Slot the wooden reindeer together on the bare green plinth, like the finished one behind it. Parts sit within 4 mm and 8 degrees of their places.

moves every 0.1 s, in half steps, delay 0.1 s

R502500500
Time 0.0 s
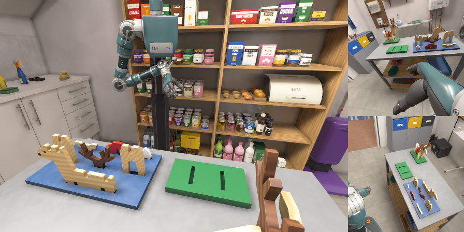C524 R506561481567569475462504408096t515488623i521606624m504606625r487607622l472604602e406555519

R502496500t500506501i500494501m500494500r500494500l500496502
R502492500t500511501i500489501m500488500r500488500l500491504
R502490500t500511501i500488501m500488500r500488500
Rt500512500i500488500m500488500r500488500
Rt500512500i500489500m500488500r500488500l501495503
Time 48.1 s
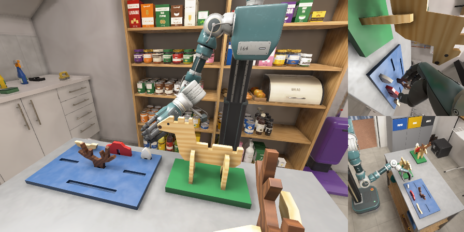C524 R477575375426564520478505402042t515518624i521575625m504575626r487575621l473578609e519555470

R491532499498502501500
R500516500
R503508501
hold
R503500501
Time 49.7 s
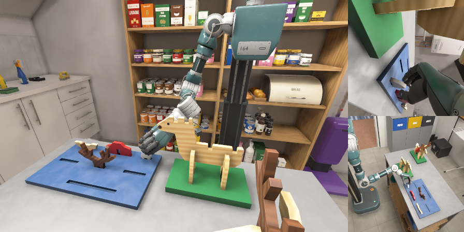C524 R474587375426565519478503403020t515527624i521564625m504561626r487566621l472565609e520556471

R503510501t500504500i500495500m500494499r500496500l500495500
R503510501t500504500i500495500m500494500r500496500l500496500
R503508501t500504500i500495500r500496500l500496500
Rt500499500i500495500m500501500r500496500l500495500
Ri500494500m500501499r500496500
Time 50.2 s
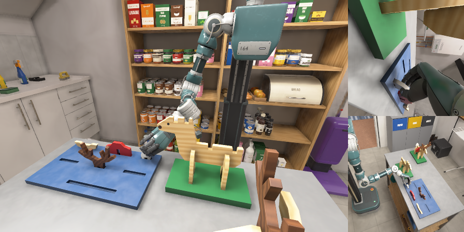C524 R474590375426565519478503403010t515531625i521557626m504555626r487560621l472559609e521556471

Rt501508498i500497499m500497499r500492500l500493500
Rt502515496i499494497m500494498r500491500
Rt502521494i499492496m501493498
R503486501t502518494i499491496
R503466501i499490496m501493497r500498500
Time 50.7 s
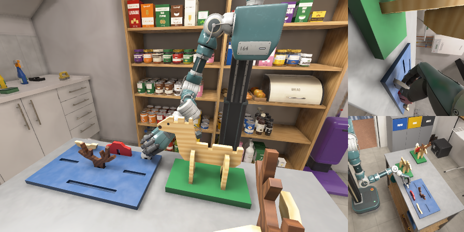C524 R474590375426565519478503403007t515533624i521556626m504554626r487550621l472551609e521556471

R517448500500492500500
R540444497501480502500t501516495
R561448498501468502500
R573454495503462501500e472486532
R577456494502458499500
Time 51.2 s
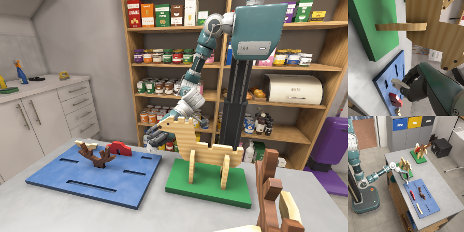C524 R482578374424564507493503400007t515534624i521556626m504555626r487549621l472551609e519555474

R579456493502458499500
R581454492500458500500
R582450490501458502500
R584450489503458501500
R586448488502458499500
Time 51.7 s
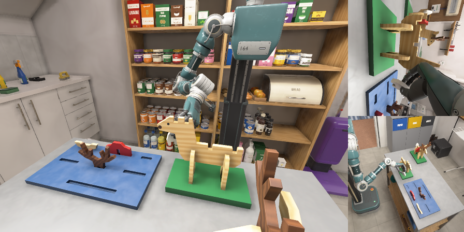C524 R502567370426564480530505405007t515534624i521556626m504555626r487549621l472551609e511551479

R585448486500458500500
R580450486500458500500
R574456482502458499500
R567462478502458499500
R560468472502458499500t500516495m500491496
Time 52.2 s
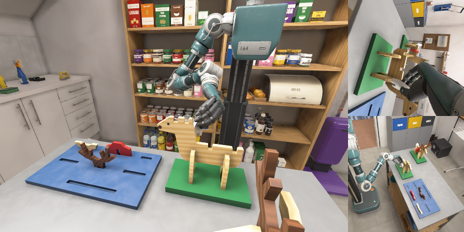C524 R522555365438565456562506422007t515534624i521556626m504555626r487549621l472551609e503547474

R553472471500458500500
R548478469500458500500
R545482467500458500500
R542482464502458499500
R539484463503458501500
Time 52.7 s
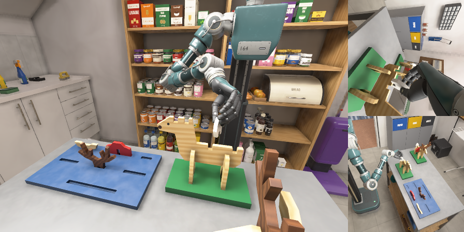C524 R535550357458565437586507449007t515533624i521556626m503554626r487549621l472551609e495540464

R536486465502460499500
R535488467500462500500
R529496474500470500500
R521510483500478500500
R513520490500488500500
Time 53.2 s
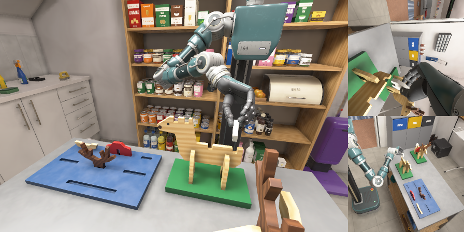C524 R544548348478566428597507478007t515533624i521556626m503554626r487549621l472551609e489533452

R507518497
R504510500
hold
hold
R503500501
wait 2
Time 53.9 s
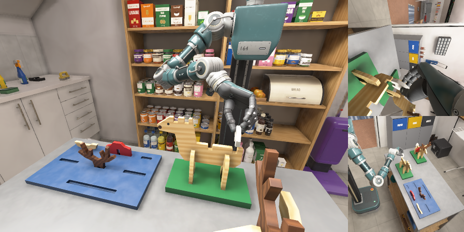C524 R545551347481566427598507481007t515533624i521556626m503554626r487549621l472551609e489533451

hold
R503502501501498502500
R503506501500496504500
R502508499498496507500
R502510499497498510500t499516494m501491495
R502512499498498507500
R503514501498498507500
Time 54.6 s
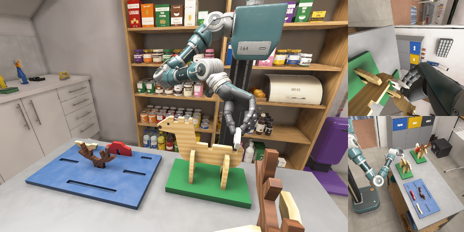C524 R544553347480564426598511483007t515533624i521556626m503554626r487549621l472551609e489532451

R501518502
R503522501
R503524501e507510508
R503522503e507510508
R503520503
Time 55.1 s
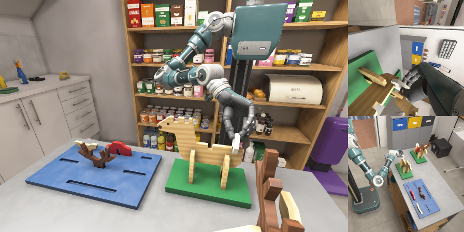C524 R544558346479563426598514484007t514533624i520556625m503554626r487549621l472551609e490534452

R503518501
R503514501
hold
R503502501
hold
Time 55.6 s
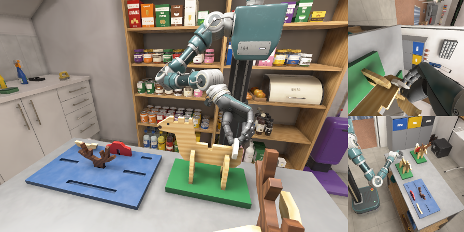C524 R544561347479563425598514484007t514533624i520556625m503553625r487549621l472551609e491535453

hold
Rt499512497i500494498m501493497
R503498501t500504499i500498499m501498499
Rt500499500i500501500m500501500r500501500
R503494501i500502500r500502500l500502500
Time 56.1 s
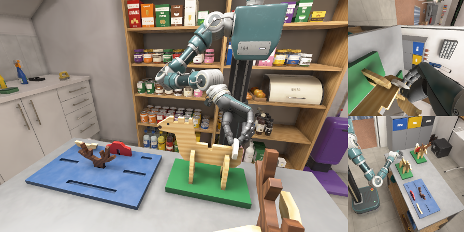C524 R544561347479563426598514484008t514532624i521556625m503554626r487549621l472551609e491535453

R503478501t500499500i500502500m499502500r500503500l500503500
R501460502t500498500i500502500m500502500r500503500l500504500
R488458513500510500500t500495500i500506500m500507500r500507500l499506500
R472468528500520500500t500490500i500511500m501514499r500517501l500517500
R455492543499530498500t500486500i500516500m501517500r500521501l500520501
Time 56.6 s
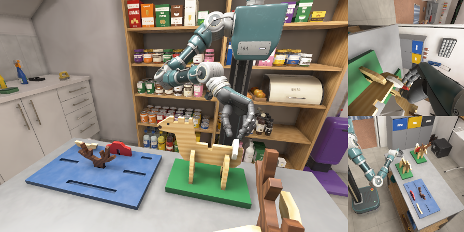C524 R542555348476564427597514480017t514528624i521561625m503559626r487555621l472556609e489534453

R445514551499536498500t501491500m501514500r500516500l500515501
R437528554499540498500t501496500r500510499l501510500
R434530551497542499500e515518584
R429530549497542499500t500501500
R429530549497542499500
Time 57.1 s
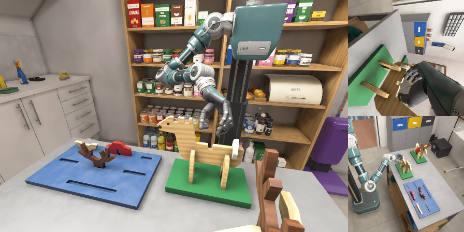C524 R526559361455563437586512450043t515518624i521575625m504576626r487575621l472577610e489536470

R422528547499542498500
R417530545499542498500
R408530540500540500500
R402532534498540501500
R398530529498540501500
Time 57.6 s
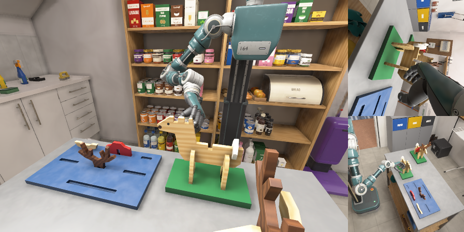C524 R504566372437564456564510423042t515518624i521575625m504576626r487576621l472578609e494537487

R398530524499540498500
R400526519499540498500e527520509
R405522515499542498500
R414520512500542500500
R419516508500542500500
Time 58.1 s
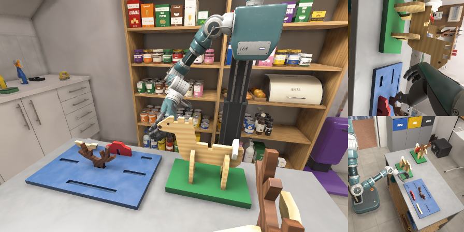C524 R478573378426565480533508406042t515518624i521575625m504576626r487576621l472578609e500541492

R424516504499540498500
R427514500497540499500
R434514500497540499500
R438512500497538499500
R444510500500534500500
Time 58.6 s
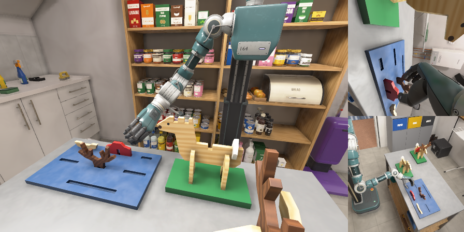C524 R459578380425566506498507400042t515518624i521575625m504576626r487576621l472578609e506548483

R453510501500528500500
R472514500500518500500
R487518501
R498514501
R501506502
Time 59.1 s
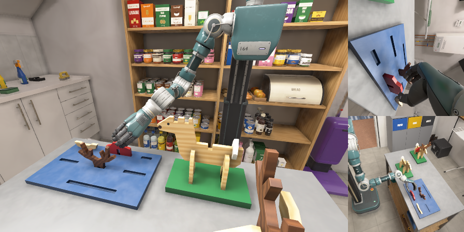C524 R450582380427566518481507402042t515518624i521575625m504576626r487576621l472578609e509551474

hold
hold
hold
R503504501t500505500i500495500m500495500r501495500l500496500
R505510502501502502500
R505516502t500505500i500495500m500495500l500496500
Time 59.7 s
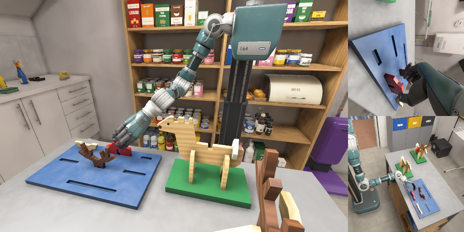C524 R450583380427566518481507402038t515520624i521573625m504573626r487573621l472576609e510551474

R505514502499500503500t500504500i500495500m500494500r500496500l500496500
R504514500t500504500i500495500m500495500r500496500l500495500
R505514502t500504500i501495500m500494500r500496500
R503514501t500504500i501495500m500494500r500496500l500495500
R503514501t500504500i500495500m500494500r500496500l500495500
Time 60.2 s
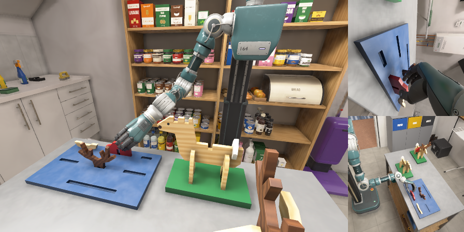C524 R450587380426565518481506402024t515527624i521566625m504565626r488567621l472569609e512552474

R503514501t500504500i500495500m500494500r500496500l500494500
R503512501t500504500i500495500m500494500r500496500l500494500
R503510501t500504500i500495500m500494500r500496500l500494500
R503508501t500505500i500494500m500494500r500496500l501494500
R503504501t500505500i500494500m500494500r500496500l501494500
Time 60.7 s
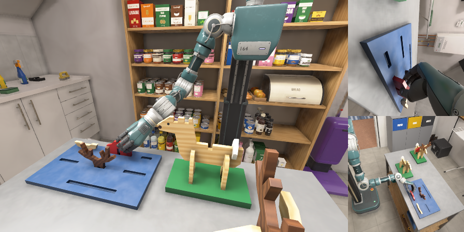C524 R450590380426565518481506402010t515532625i521559626m504556626r488561621l472560610e513552474

Rt500504499i500498499m500499499r500493500l500494500
Rt501511496i499495497m500498498r500492500
Rt501518493i499492496m500497497
Rm500495497
R503488501t502517494i500490496m501494497r500498499l500498500
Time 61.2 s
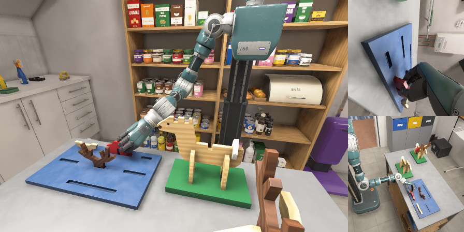C524 R450591380426565518481506402007t515534624i521557625m504555625r488553622l472553610e513552474

R503468501r500497499
R510442498500496500500i499490497
R527422492501488502500
R544410485501478502500
R555404481501470502500
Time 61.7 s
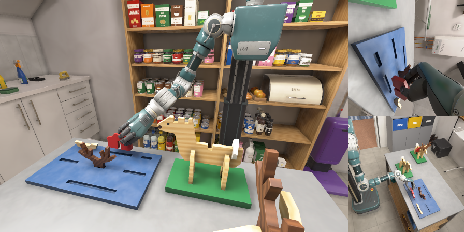C524 R453579379425565514486506401007t516535624i521558626m504555625r487552622l472552610e510551475

R560402479503466501500t500516495i500489496
R564404477503466501500
R566406477501464502500
R568408476501462502500
R569408480501462502500
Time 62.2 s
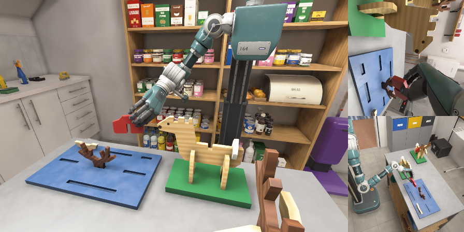C524 R469556373423564492516508402007t516534624i521558626m504555625r487552622l472552610e501545477

R571412479502462499500
R572418481502460499500
R573426483501460502500
R571434485501460502500
R572444487501460502500
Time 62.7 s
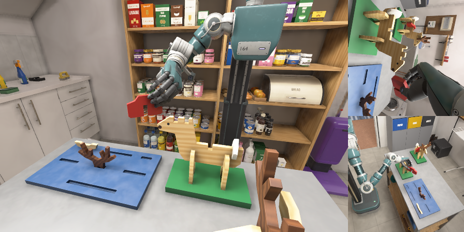C524 R486536367429563468548510413007t516534624i521558626m504555625r487552622l472552610e490536473

R570454486501460502500t499516494m500495498r501497499
R570466486502460499500
R568476487502460499500
R566484487501460502500
R562496489501460502500e496494491
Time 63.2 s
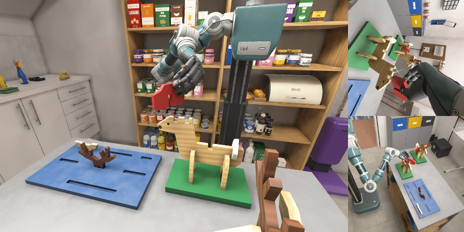C524 R504527362444564447575511435007t516534624i521558626m504555625r488551622l472552610e484530467

R560508490501460502500
R560520490500460500500
R558530490501460502500
R558540490503460501500
R556550489503460501500
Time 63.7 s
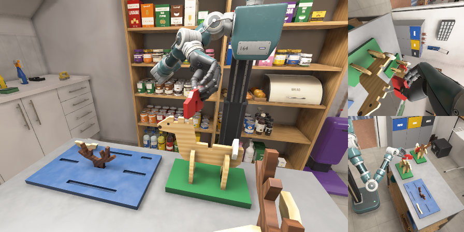C524 R519531359465564431592513464007t516534624i521558626m504555625r488551622l472552610e484529465

R550562491502466499500
R536574494500476500500
R523572498500486500500t498516495i499489496e517522517
R511558500
R504538500
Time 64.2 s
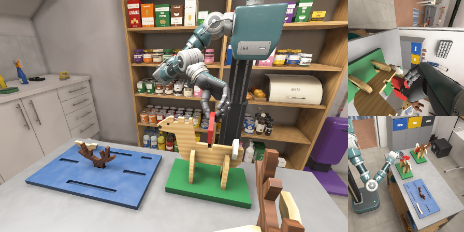C524 R529547356481564426598513486007t516534624i521558626m504555625r488551622l472552610e486532465

R503522501
hold
R503502501
hold
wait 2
R503504501500498504500
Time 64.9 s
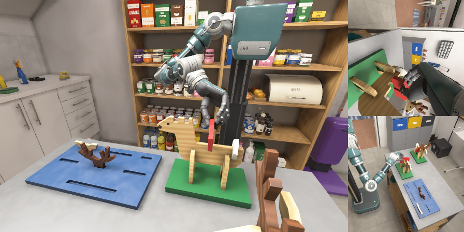C524 R529552356481564426598513486007t516534624i521557626m504555625r488551622l472552610e488534467

R503508501500496506500
R503514501500496506500
R504516499502498506500
R504520500
R503522501
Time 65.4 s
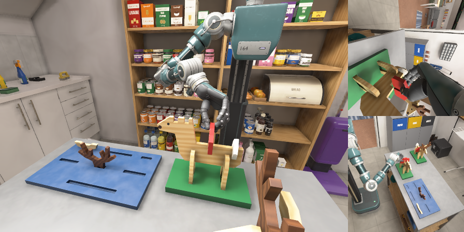C524 R529555356480564426598518488007t516534624i521557626m504555625r488551622l472552610e488534466

R501524502
R503524501
R503522501
R503522501
R503524501m500496499r500497498
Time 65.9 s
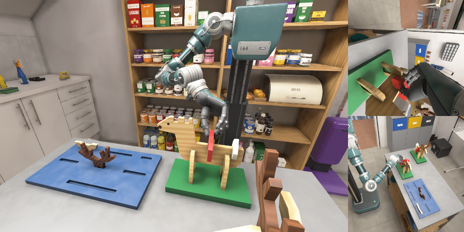C524 R528561356479564426598518488007t516534624i521557626m504555625r488551622l472552610e489535467

R503524503
R503522503
R503518503
R503512501
R503506501
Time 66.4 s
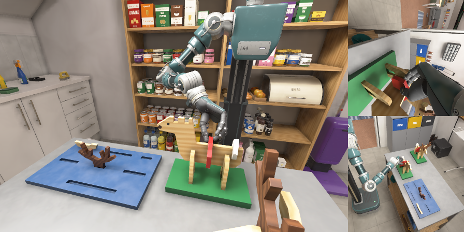C524 R529567356479564426598518488007t515534624i521557626m504555626r487551621l472552610e490536468

R503502501
hold
hold
Rt499508498i500494498m500498499r500499500
R503498501t501500500i500501500m500499500r500500501
R503496501t500499500m500501500r500501500l500501500
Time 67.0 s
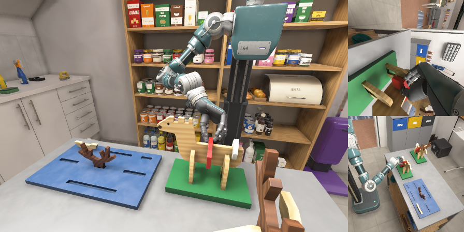C524 R529567356479564426598518488007t515534624i521557626m504555626r487551621l472552610e490537469

R502492499t500499500i500502500m500502500r500502500l500502500
R502478499t500499500i500502500m500503500r500503500l500503500e499500498
R501460502t500498500i500503500m500503500r500503500l500504500
R495446508497506499500t500493500i500507500m500511500r500511500l500510500
R480448514497514499500t499488499i500512499m500513499r500516500l500519500
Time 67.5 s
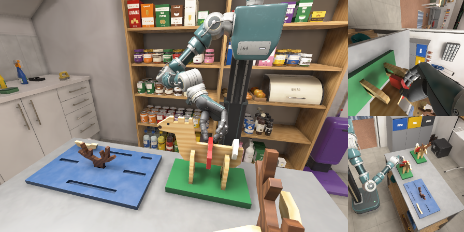C524 R528563356480564426598518488013t516531625i521560626m504558626r487554622l472554610e490536468

R461472526499526498500t499487499i500513499m500516499r500520500
R444500532499536496500t500492500
R435518538497540497500t500497500i500505500l501508499
R432520539497542497500e520508567
R427520539497542497500e526512563
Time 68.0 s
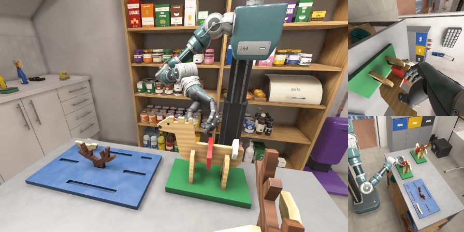C524 R517558363465564432593515466042t515518624i521575625m504575625r487576621l472574609e489534478

R425522538497542497500l500501500e531516559
R419524536497542499500e533516552
R415524535497542497500e536516544
R409526535499542496500e536516538
R402528536499540496500e535516529
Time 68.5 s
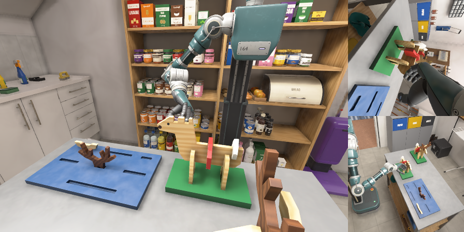C524 R496564372444564447575511435042t515518624i521575625m504576625r487576621l472578609e496538492

R398530531497538499500e527512520
R394532526497536499500e519510510
R393532522497534499500e513510499
R390530521499534498500e511512489
R391528518499534498500e511514479
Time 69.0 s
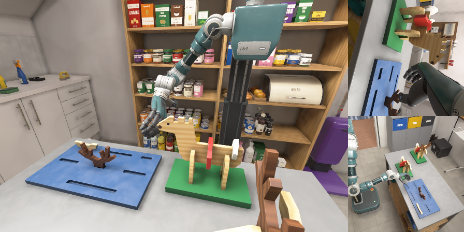C524 R469572380432565466550508414042t515518624i521575625m504576625r487576621l472578609e502541496

R391528518497536497500
R394526515497540497500
R398522514497542497500
R406516511497542497500
R412514511497540497500
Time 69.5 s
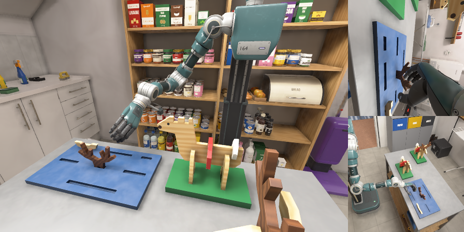C524 R441579385426566488520505402042t515518624i521575625m504576625r487576621l472578609e505546487

R417512508499540498500
R421510507499538498500
R431510505497534499500
R444510505497528499500
R465514505499520498500
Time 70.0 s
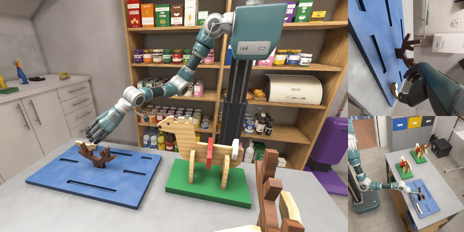C524 R419583388428568512487503401042t515518624i521575625m504576625r487576621l472578609e507549471

R484514502500510500500
R496514501
hold
R503500501
hold
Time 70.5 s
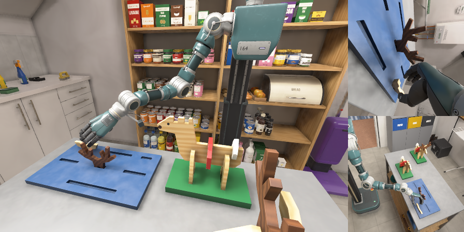C524 R414587389430569518478503403042t515518624i521575625m504576625r487576621l472578609e507549465

hold
R503504501t500505500i500496500m500495500r500495500l500494500
R503508503
R505512502i500496500m500495500r500495500
R503510501t500504500i500496500m500495500r500495500l500495500
R503510501i500496500m500495500r500495500l500495500
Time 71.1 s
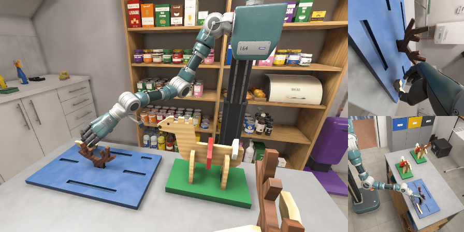C524 R414588389430569518478503403034t515523624i521572625m504571625r487571621l472572609e507549465

R503510501498502501500t500503500i500496500m500495500r500495500l500495500
R503512503t500504500i500496500m500495500r500495500l500495500
R503510501t500504500i500496500m500495500r500495500l500495500
R503510501t500504500i500496500m500495500r500495500l500495500
R504510500t500504500i500496500m500495500r500495500l500495500
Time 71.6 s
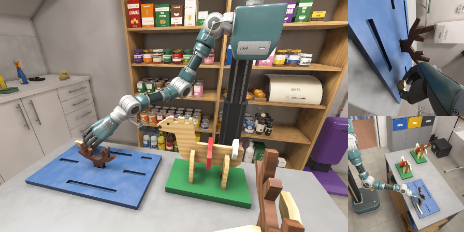C524 R414591389430569518477502403022t515528624i521566625m504563625r487564621l472565609e508550464

R504510500t500504500i500496500m500495500r500495500l500495500
R503506501t500504500i500496500m500495500r500495500l500495500
Rt500504500i500496500m500495500r500495500l500495500
Rt500504500i500496500m500499500r500495500l501495500
Rt499500500i500495500r500495500l501496500
